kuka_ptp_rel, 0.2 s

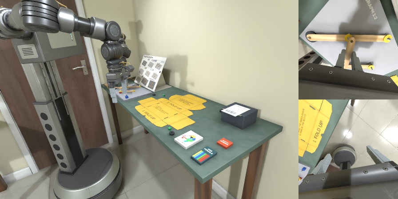R joints 91 26 -107 89 -73 1 154, 552 -212 1000, 0 0 -100, 0 -100 0, 110. L joints 59 63 -100 120 -63 -30 43, 315 381 865, 0 0 -100, 99 -14 0, 19. Torso joints 873. Base. Camera 890 -866 1261, -26 89 -38, 97 24 -10

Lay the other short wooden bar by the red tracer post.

L: PTP_REL {A1 -0.49, A2 0.28, A3 -0.13, A4 0.21, A5 0.51, A6 -0.44, A7 -0.31}
L: GRIP(0.0)
